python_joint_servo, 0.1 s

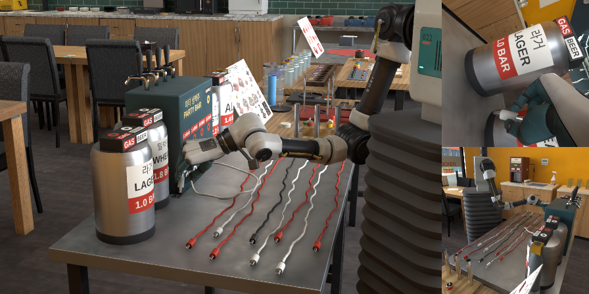R joints 10 7 94 -20 -44 -5, 557 -352 109, 34 -49 -80, 94 14 31, 3, tips 15 34 124, 16 59 125, 6 45 63, -10 42 56, -22 42 51. Torso joints 360. Base. Camera 1061 944 630, -41 -86 -30, -90 43 0
arm.servo_j([0.174, 0.131, 1.636, -0.348, -0.768, -0.081])
arm.gripper.move(0.003)
arm.move_thumb(0.015, 0.034, 0.124)
arm.move_index(0.016, 0.059, 0.125)
arm.move_middle(0.006, 0.045, 0.063)
arm.move_ring(-0.010, 0.042, 0.056)
arm.move_little(-0.022, 0.042, 0.051)
torso.move(0.360)
base.move(0.000, 0.000, 0.000)

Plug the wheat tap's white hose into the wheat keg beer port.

arm.servo_j([0.260, 0.118, 1.722, -0.376, -0.952, -0.146])
arm.gripper.move(0.000)
arm.move_thumb(0.017, 0.050, 0.119)
arm.move_index(0.018, 0.044, 0.120)
arm.move_little(-0.021, 0.041, 0.051)
